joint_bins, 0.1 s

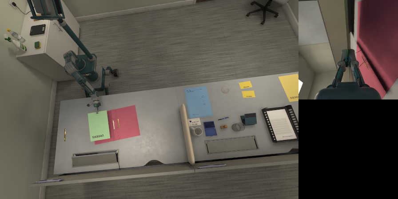R joints -32 53 101 29 -58 -102, 645 290 860, 98 13 -16, -16 -2 -99, 0. Base. Camera 980 962 2302, -30 -7 -95, 4 100 -9

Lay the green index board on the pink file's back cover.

128 137 121 126 127 129 0 128 128 128
